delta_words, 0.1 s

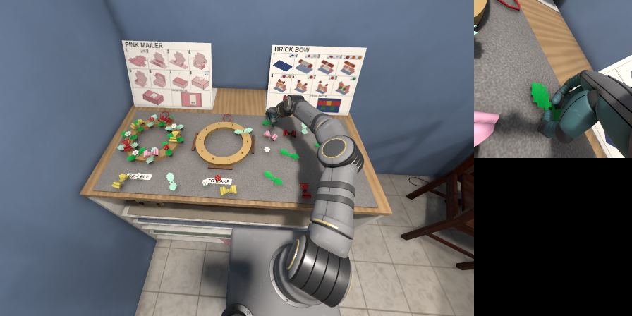R 163 641 668, 0 100 0, -39 0 92, 6, tips 15 26 90, 15 52 91, 5 36 57. Base. Camera 1502, 0 81 58, 100 0 0

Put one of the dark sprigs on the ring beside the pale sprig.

R left 36 up 37 near 6 ccw 5 close 3t500502499i500498499m500501499 B500500500
